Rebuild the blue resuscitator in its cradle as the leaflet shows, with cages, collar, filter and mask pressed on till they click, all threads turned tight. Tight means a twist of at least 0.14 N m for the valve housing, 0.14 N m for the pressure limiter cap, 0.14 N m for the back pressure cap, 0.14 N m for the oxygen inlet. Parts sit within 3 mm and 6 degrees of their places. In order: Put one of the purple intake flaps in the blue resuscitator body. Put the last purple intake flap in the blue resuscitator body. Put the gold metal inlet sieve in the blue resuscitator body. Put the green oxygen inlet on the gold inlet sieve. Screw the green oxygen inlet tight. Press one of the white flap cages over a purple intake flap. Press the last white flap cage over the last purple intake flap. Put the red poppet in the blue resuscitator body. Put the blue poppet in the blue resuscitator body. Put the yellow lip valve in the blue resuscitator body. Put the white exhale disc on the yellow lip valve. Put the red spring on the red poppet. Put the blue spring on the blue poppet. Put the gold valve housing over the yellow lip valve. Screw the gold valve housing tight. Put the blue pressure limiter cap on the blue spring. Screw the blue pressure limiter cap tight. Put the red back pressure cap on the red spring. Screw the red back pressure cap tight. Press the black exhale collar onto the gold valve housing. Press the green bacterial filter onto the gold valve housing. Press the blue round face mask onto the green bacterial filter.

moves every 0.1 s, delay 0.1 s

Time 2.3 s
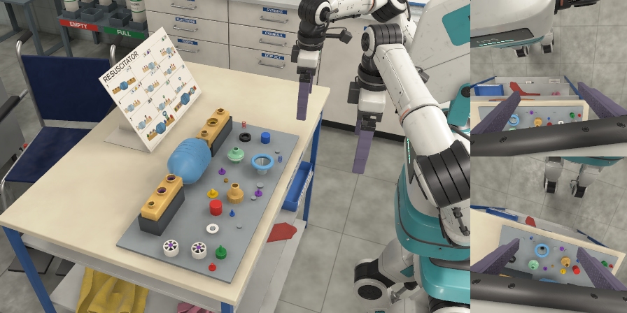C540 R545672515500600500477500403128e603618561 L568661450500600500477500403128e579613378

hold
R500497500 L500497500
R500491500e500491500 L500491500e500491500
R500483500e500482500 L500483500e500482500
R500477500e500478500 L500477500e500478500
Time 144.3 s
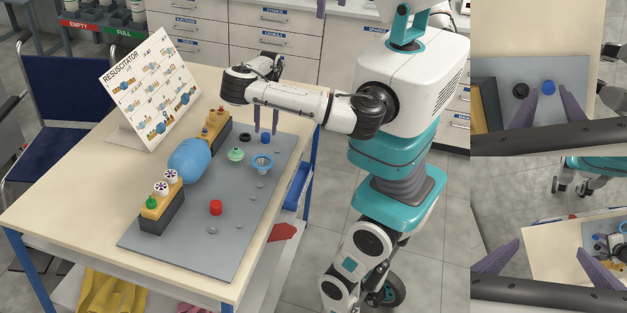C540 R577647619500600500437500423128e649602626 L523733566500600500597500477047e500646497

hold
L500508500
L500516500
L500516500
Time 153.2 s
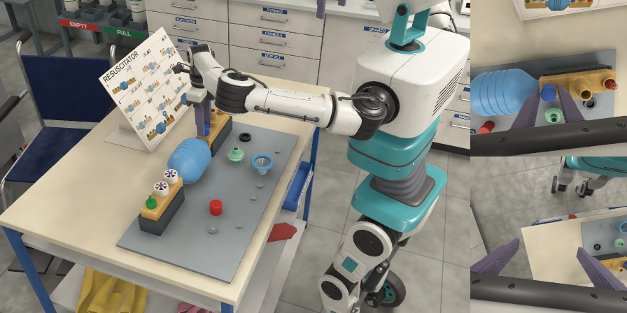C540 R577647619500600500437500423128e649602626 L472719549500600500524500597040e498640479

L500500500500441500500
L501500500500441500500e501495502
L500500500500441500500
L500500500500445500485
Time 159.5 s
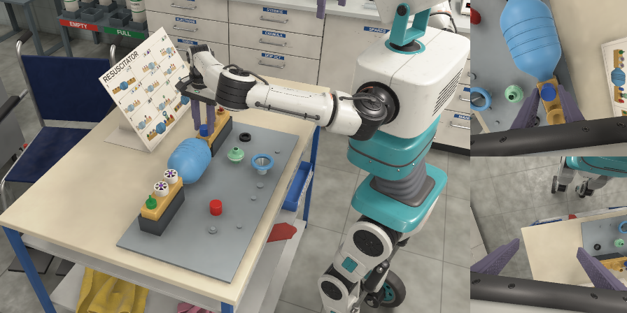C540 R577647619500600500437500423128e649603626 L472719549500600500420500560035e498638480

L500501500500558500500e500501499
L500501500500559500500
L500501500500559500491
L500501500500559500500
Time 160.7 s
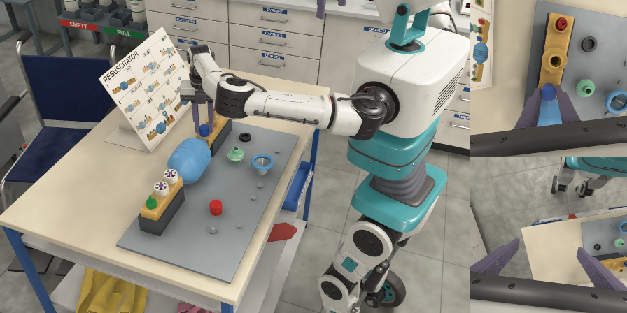C540 R577647619500600500437500423128e649603626 L472719549500600500599500484032e497643478

L501501500500559500500
L501501500500559500500e500500499
L501501500500560499500
L500501500500559499500
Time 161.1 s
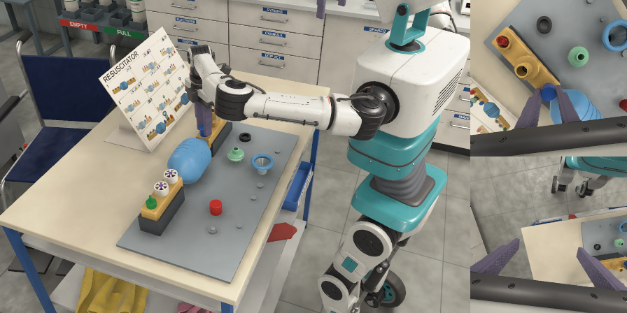C540 R577647619500600500437500423128e649603626 L472719549500600500549500413032e497644478

L500501500500559500500
L500501500500559500500
L500501500500555500500
L500501500500534500500
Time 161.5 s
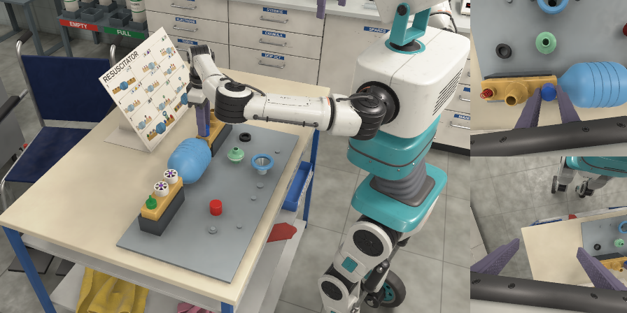C540 R577647619500600500437500423128e649603626 L472719549500600500463500407032e497646478

L500501500500512500500
hold
hold
L500500500500501500510
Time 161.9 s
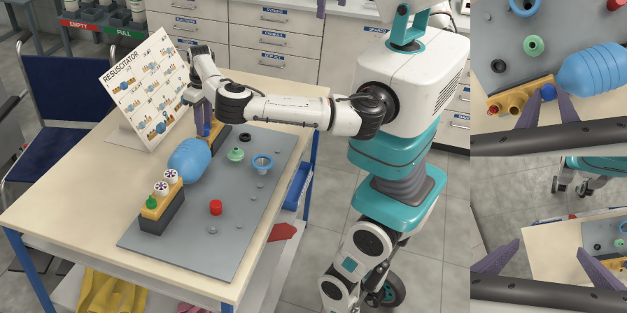C540 R577647619500600500437500423128e649603626 L472719549500600500445500416032e497647478

L500500500500498500508
L500500500500479500500e500496502
L500500500500457500500
L500501500500447500500
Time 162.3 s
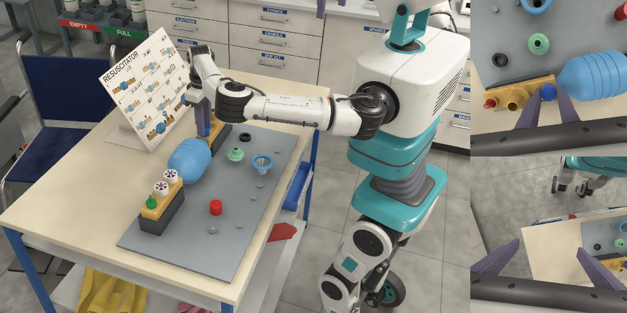C540 R577647619500600500437500423128e649602626 L472719549500600500465500406032e497646478

L500501500500445500500
L500501500500445500500
L500501500500445500500e501495500
L500500500500445500500
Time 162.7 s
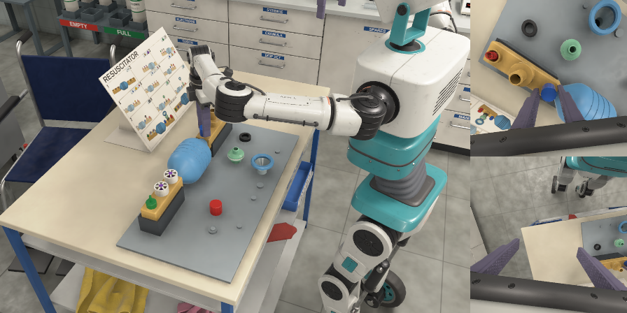C540 R577647619500600500437500423128e649602626 L472719549500600500545500411040e497646478

L500499500500445500500
L500499501500445500500
L500500500500445500500
L500500500500445500500
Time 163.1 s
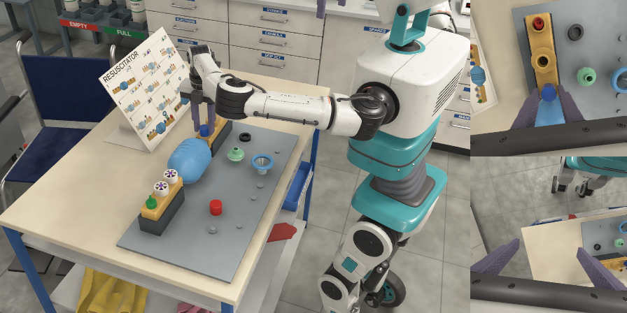C540 R577647619500600500437500423128e648603626 L472719549500600500596500473040e497644479

L500500500500445500500e501494500
L500500500500445500500
L500500500500445501500
L500500500500445501500
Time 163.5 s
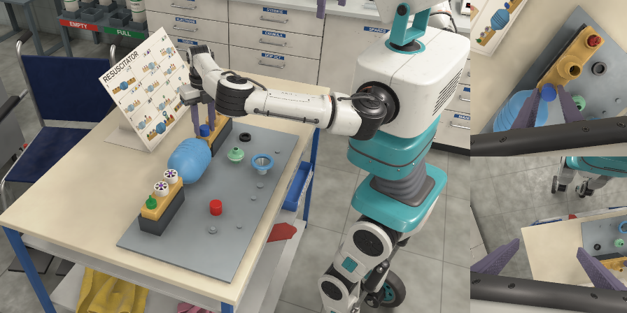C540 R577647619500600500437500423128e649602626 L472719549500600500584500554040e497642479

L500499500500446500500
L500500500500445500500
L500500500500445500500e501494501
L500500500500445500500
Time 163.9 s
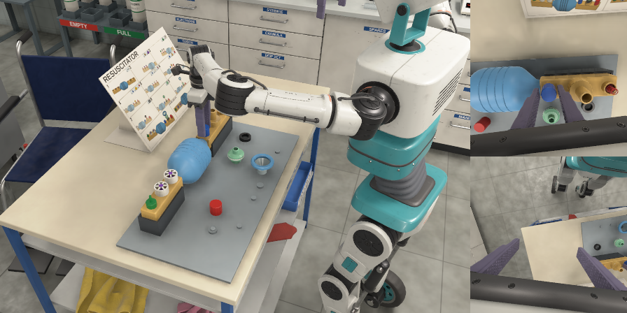C540 R577647619500600500437500423128e649603626 L472719549500600500517500598040e498642479

L500500500500445500500
L500500500500445500500
L500500500500445500500
L500500500500445500500e501495502
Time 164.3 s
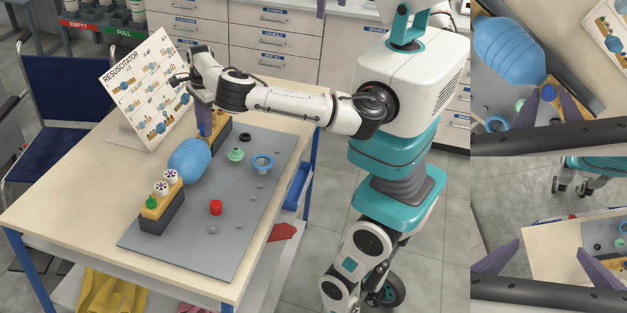C540 R577647619500600500437500423128e649602626 L472719549500600500439500579040e498640479

L500500500500449500485
L500500500500468500500
L501500500500491500500
L500500500500521500500
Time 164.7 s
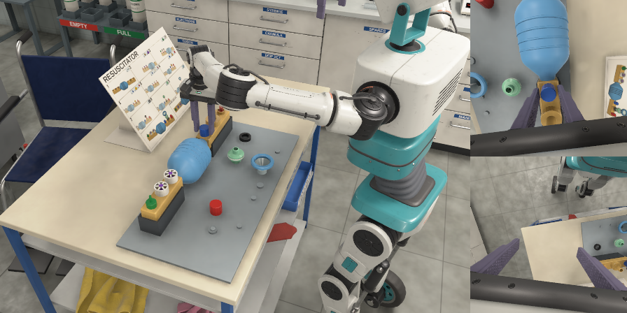C540 R577647619500600500437500423128e649603626 L472719549500600500405500531034e498638480

L500500500500545500500
L500500500500555500500
L500500500500557500491e500501500
L500500500500557500500
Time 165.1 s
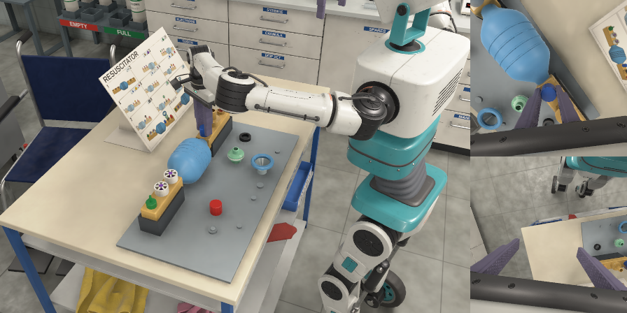C540 R577647619500600500437500423128e649603626 L472719549500600500444500583032e498640479

L500500500500557500500
L500500500500557500500
L500500500500557500500
L500500500500557500500
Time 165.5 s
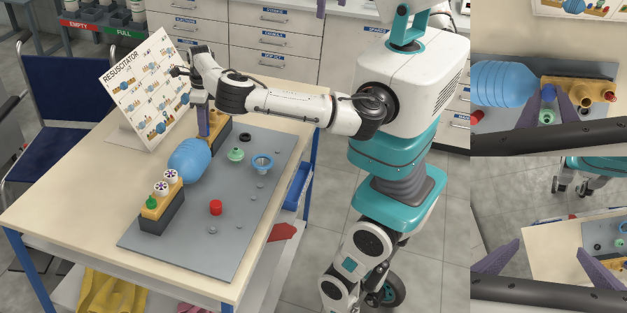C540 R577647619500600500437500423128e649603626 L472719549500600500526500596032e498641479

L500500500500557500500
L500500500500557500500e500501500
L500500500500557500500
L500500500500557500500
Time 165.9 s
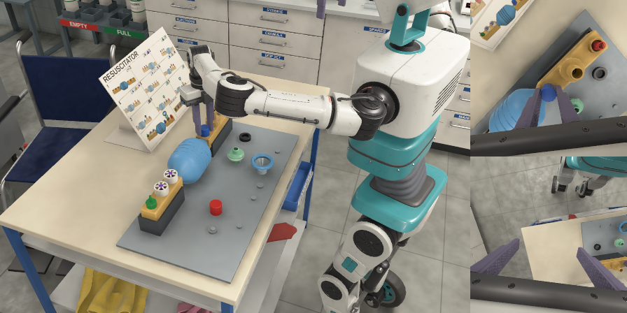C540 R577647619500600500437500423128e649603626 L472719549500600500590500543032e497643479

L500500500500557500500
L500500500500557500500
L500500500500557500500
L500500500500557500500e500500500
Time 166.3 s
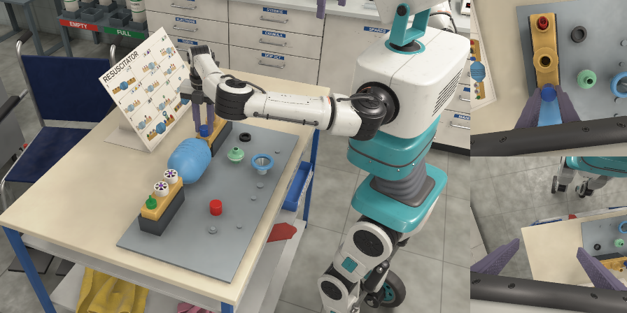C540 R577647619500600500437500423128e648603626 L472719549500600500591500459032e497644478

L500500500500557500500
L500500500500557500500
L500500500500557500500
L500500500500556500500
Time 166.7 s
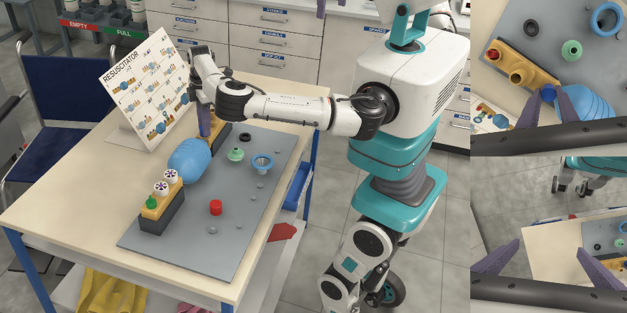C540 R577647619500600500437500423128e648603626 L472720549500600500529500404032e497645478

L500500500500552500500
L500500500500542500500e500498501
L500500500500530500500
L500500500500516500500
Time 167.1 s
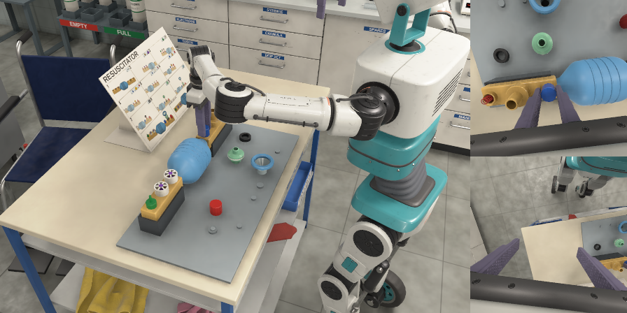C540 R577647619500600500437500423128e648603626 L472720549500600500460500408032e497646478

hold
hold
L500500500500511500500
L500500500500521500500
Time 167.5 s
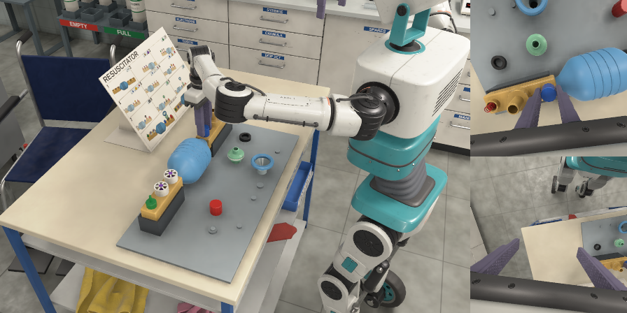C540 R577647619500600500437500423128e648603626 L472720549500600500450500413032e497646478

L500500500500521500500
L500500500500515500500
L500500500500508500500
hold
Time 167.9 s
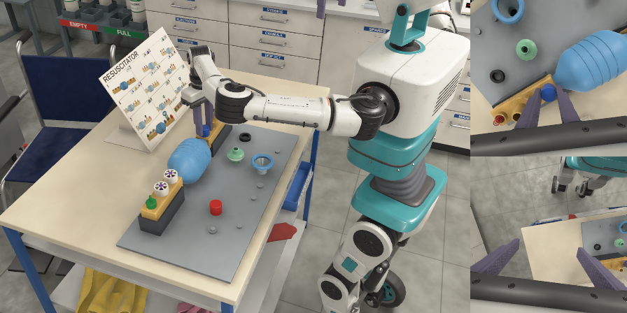C540 R577647619500600500437500423128e649603626 L472720549500600500429500429032e497646478

hold
L500500500500501500510
hold
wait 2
L500500500500500500500
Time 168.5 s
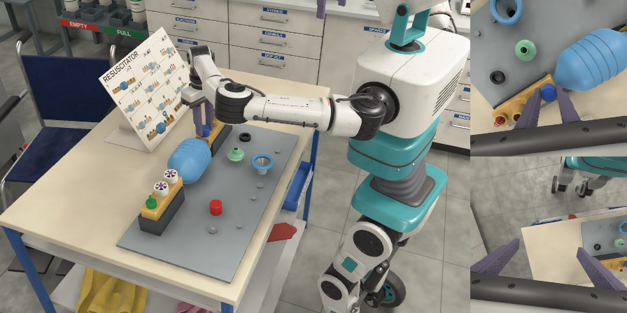C540 R577647619500600500437500423128e649603626 L472720549500600500428500430041e497647478

hold
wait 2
L500487501
L500475498500498500500
L503470485500490500500
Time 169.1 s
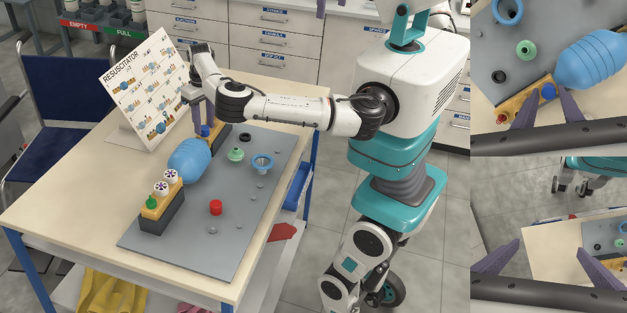C540 R577647619500600500437500423128e649603626 L472716549500600500429500430042e497646478

L506473469500480500509
L508481454500471500500
L511492443500465499500
L512502439500462499500
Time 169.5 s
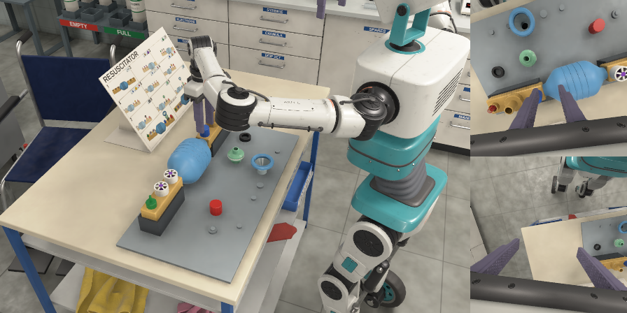C540 R577647619500600500437500423128e648603626 L474706533499600501456500410051e498642465

L512508439499462499500e519507443
L511513440499462499500
L511518441499461499500
L511524443499461499500
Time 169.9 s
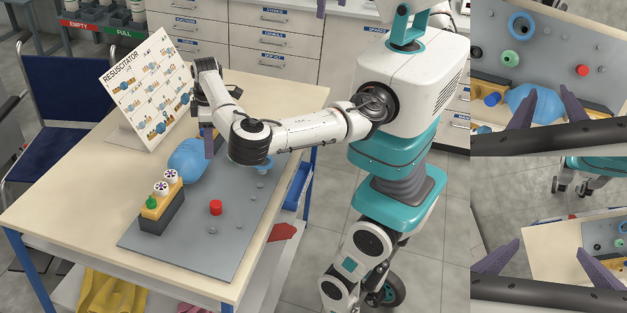C540 R577647619500600500437500423128e649603626 L479710507500600501513501401051e506645440

L510529447500462499500
L508534456500462500500
L507536466499463500500
L504532480499470499500
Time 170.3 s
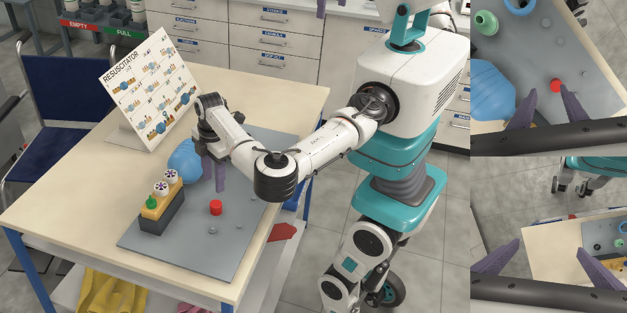C540 R577647619500600500437500423128e649603626 L482723485500600501566501425051e519653421

L501524492500477500500
L500513498500487500500
L500504499
hold
